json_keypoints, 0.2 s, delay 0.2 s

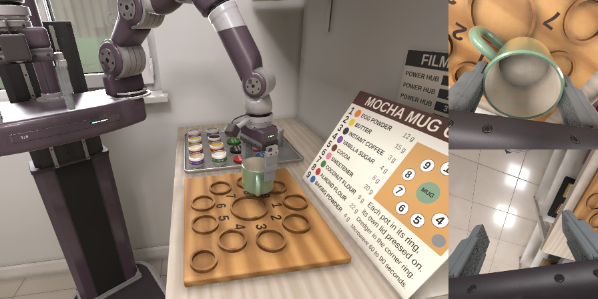R 345 -59 330, 0 0 -100, 0 100 0, 94. L 445 368 97, 0 0 -100, -99 13 0, 87. Base. Camera 893 -67 436, -74 54 -41, 61 79 -5
{"right": {"points": [345.4, -58.7, 449.9, 345.1, -116.1, 330.0, 345.1, -2.1, 329.7]}, "left": {"points": [444.9, 368.0, 217.4, 391.5, 375.0, 97.5, 497.8, 360.9, 97.3]}, "base": [0.0, 0.0, 0.000]}

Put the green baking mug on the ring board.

{"right": {"points": [345.2, -59.5, 449.8, 345.1, -116.6, 329.8, 345.0, -2.6, 329.8]}, "left": {"points": [475.3, 307.4, 210.5, 427.7, 305.2, 90.2, 524.6, 308.0, 90.9]}}
